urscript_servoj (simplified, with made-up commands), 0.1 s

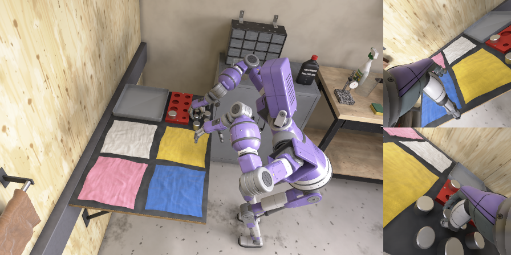R joints -17 125 54 123 71 -61 72, 524 -192 933, 0 0 -100, 100 0 0, 22, tips 16 29 124, 24 65 125, 6 66 125, -10 42 56. L joints 151 50 -75 122 88 -99 71, 455 140 1096, 0 0 -100, -100 0 0, 96, tips 15 12 123, 21 -106 124, 4 -106 125, -13 -107 122. Torso joints 309. Base. Camera 543 1015 1980, 0 -73 -69, -99 -9 9
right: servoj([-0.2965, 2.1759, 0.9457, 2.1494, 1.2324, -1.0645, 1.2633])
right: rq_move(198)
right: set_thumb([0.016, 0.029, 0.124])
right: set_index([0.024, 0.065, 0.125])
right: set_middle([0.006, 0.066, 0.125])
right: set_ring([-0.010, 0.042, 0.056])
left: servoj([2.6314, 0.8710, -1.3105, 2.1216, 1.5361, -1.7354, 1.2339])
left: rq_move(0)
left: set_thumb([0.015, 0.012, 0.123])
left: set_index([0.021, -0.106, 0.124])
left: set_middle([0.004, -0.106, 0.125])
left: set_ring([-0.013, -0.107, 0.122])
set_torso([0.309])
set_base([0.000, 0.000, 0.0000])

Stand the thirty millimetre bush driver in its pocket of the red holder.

right: servoj([-0.2595, 2.1780, 0.9591, 2.1375, 1.2874, -1.0832, 1.2296])
right: rq_move(236)
right: set_thumb([0.017, 0.053, 0.115])
right: set_index([0.022, 0.053, 0.121])
right: set_middle([0.006, 0.053, 0.120])
right: set_ring([-0.010, 0.043, 0.056])
